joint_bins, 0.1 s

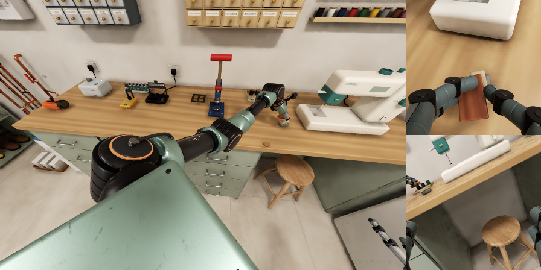R joints 5 27 88 100 -40 38, 626 -261 925, 78 61 -15, 52 -77 -38, 126, tips 0 -75 146, 12 74 147, -12 74 147. L joints 60 6 44 20 -64 51, 829 253 991, 65 -20 -73, -47 -87 -18, 17, tips 0 20 146, 12 -3 145, -12 -24 147. Torso joints 701. Camera 104 63 1462, 42 54 -73, 79 -62 0

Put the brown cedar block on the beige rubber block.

128 128 128 128 128 128 255 128 128 128 128 128 128 128 128 128 133 127 113 128 137 125 2 128 127 127 128 129 127 128 128 128 128
